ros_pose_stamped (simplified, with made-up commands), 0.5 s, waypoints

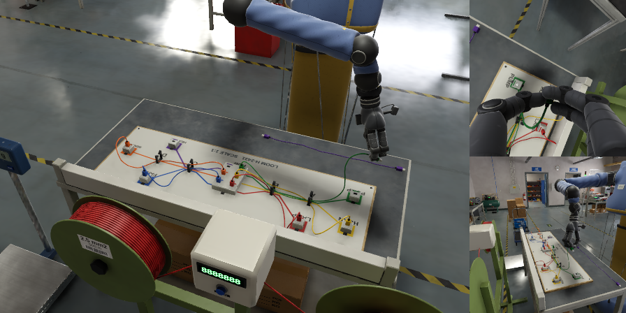R 868 120 299, 23 26 -94, 96 12 27, 0, tips 0 -14 161, 15 0 157, -15 16 162. Base. Camera 1975 -197 1184, -76 -10 -64, -13 99 0
pose: {position: {x: 0.8683, y: 0.1199, z: 0.2990}, orientation: {x: 0.639, y: 0.749, z: 0.174, w: 0.004}}
gripper: {position: 0.0000}
thumb: {thumb_x: 0.0000, thumb_y: -0.0140, thumb_z: 0.1608}
index: {index_x: 0.0152, index_y: 0.0003, index_z: 0.1570}
middle: {middle_x: -0.0152, middle_y: 0.0161, middle_z: 0.1620}
base: {forward: 0.0000, left: 0.0000, turn_left: 0.000}

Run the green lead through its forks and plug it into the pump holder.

pose: {position: {x: 0.8198, y: 0.1358, z: 0.2364}, orientation: {x: 0.450, y: 0.876, z: 0.102, w: 0.137}}
thumb: {thumb_x: 0.0000, thumb_y: 0.0010, thumb_z: 0.1518}
index: {index_x: 0.0152, index_y: -0.0051, index_z: 0.1536}
middle: {middle_x: -0.0152, middle_y: -0.0049, middle_z: 0.1490}
base: {forward: 0.0000, left: -0.0001, turn_left: 0.000}
